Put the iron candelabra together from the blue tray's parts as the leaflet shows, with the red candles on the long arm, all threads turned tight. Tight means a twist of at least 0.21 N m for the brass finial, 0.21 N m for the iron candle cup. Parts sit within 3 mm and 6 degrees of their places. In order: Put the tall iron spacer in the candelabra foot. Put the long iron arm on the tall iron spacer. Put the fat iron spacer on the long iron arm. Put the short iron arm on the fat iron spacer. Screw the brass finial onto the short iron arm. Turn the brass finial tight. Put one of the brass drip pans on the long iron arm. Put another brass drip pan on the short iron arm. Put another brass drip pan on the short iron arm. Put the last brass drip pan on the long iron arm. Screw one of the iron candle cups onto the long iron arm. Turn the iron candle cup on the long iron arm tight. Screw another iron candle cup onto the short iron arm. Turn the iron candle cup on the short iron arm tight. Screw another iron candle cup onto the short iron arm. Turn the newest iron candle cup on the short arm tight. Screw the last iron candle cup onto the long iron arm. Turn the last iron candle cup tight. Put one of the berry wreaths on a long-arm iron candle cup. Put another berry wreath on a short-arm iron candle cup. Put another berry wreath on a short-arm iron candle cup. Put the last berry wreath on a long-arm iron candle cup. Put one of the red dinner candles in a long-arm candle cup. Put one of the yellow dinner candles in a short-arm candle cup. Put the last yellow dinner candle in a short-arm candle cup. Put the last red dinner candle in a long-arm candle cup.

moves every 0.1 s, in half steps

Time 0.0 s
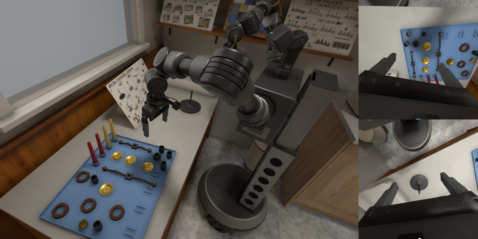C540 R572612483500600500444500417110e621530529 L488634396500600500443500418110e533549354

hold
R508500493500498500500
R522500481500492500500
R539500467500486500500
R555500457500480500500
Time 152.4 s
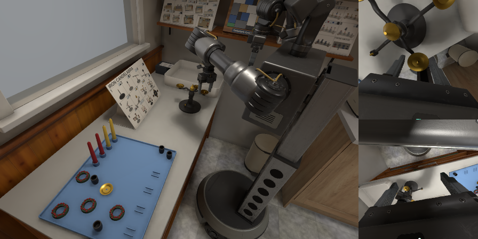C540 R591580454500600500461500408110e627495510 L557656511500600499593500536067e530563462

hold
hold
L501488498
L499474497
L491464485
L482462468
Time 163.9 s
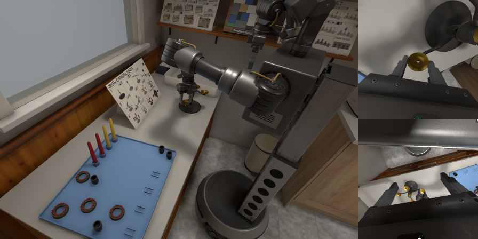C540 R591580454500600500461500408110e627495510 L526665490500600500593500536051e504570439

L501510498
L500510500
L500510500
L500510500
L500512500
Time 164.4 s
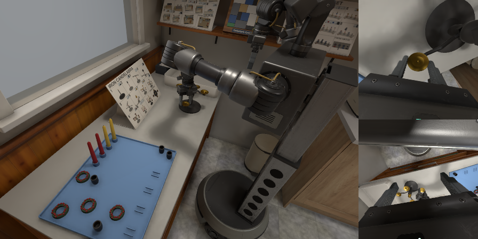C540 R591580454500600500461500408110e627495510 L525667490500600500593500536051e504572440

L500510500
hold
hold
L500502500500500500516
hold
hold
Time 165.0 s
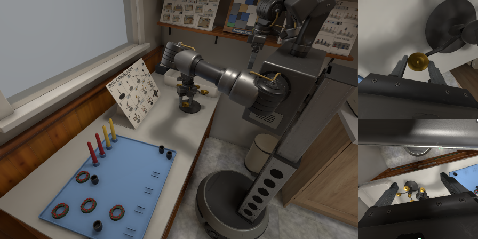C540 R591580454500600500461500408110e627495510 L526669490500600500593500536060e504573440

hold
L500496500
L501484498500498500500
L499470493500494500500
L492462479500488500500
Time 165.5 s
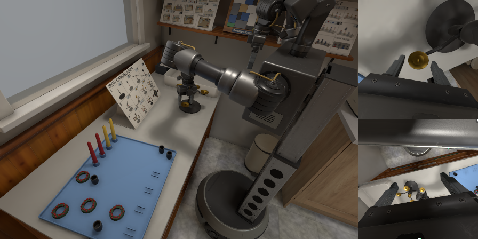C540 R591580454500600500461500408110e627495510 L525666489500600500592500538067e504571439

L484462462500480500500
L472474435500474500500
L464488414500468500476e455488416
L458504398500464500500e453498404
L457512395500462500500e459506402
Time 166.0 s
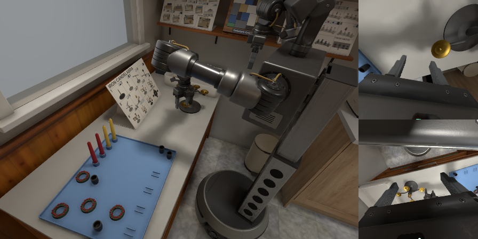C540 R591580454500600500461500408110e627496510 L518661472500600500580500560053e494567421

L457516395498462499500
L457518395498462499500
L459520396500464500500
L457520395500462500500
L457520395500462500500
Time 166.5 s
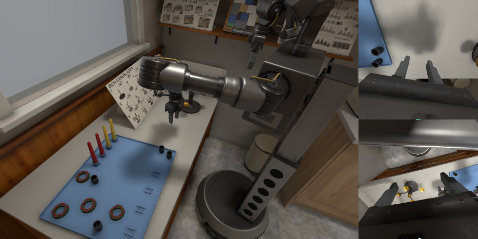C540 R591580454500600500461500408110e627495510 L506666444500600500555500584043e486572392

L457520395500462500500e498512387
L459520396498464499500e504510388
L459522402498464499500e510514395
L465526416499468502500e512518409
L472528430499474502500e513516431
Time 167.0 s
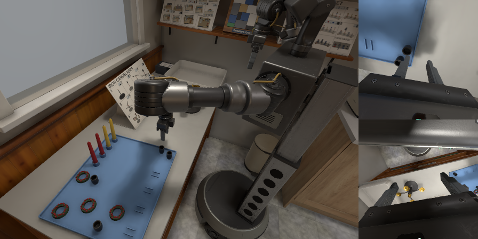C540 R591580454500600500461500408110e627495510 L496672418500600500525500597043e488576364

L482528457500482500500
L491526481500488500500
L497520492
L499510497
L500504500
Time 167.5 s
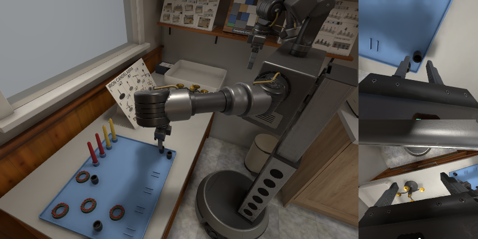C540 R591580454500600500461500408110e627495510 L493677412500600500515500599043e489579358

hold
hold
hold
hold
L502508501
L503518499
